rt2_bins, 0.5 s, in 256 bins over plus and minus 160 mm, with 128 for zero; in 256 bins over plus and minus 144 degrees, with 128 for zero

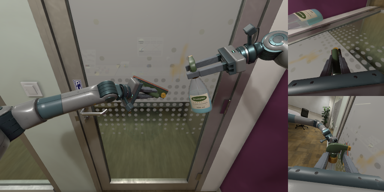R 640 -181 521, 22 89 -40, 97 -17 16, 52. L 747 -47 363, 58 -74 -34, 0 42 -91, 24. Base. Head 0 30. Camera 144 0 695, 87 0 -50, 0 -100 0

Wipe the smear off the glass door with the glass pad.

0 128 127 128 128 128 128 157 128 99 115 128 128 128 254 128 128 128 128 128
